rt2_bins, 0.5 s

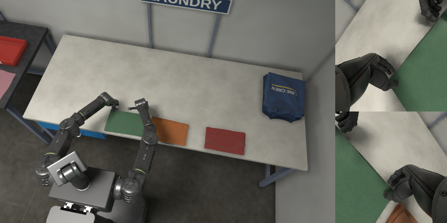R 653 -96 841, -34 -6 -94, 93 17 -34, 24, tips 12 21 105, 18 58 106, 3 58 105, -11 58 102, -24 60 92. L 648 95 842, -34 5 -94, -93 16 34, 22, tips 12 -22 104, 18 -56 105, 3 -57 105, -11 -57 102, -24 -58 92. Base. Camera -109 -393 2467, 45 6 -89, 18 -98 2

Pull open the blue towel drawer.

0 139 129 141 128 128 128 97 128 117 128 128 139 128 128 138 128 128 139 128 128 139 128 139 127 141 128 128 128 98 128 138 128 128 116 128 128 117 128 128 117 128 128 118 128 128 128 128
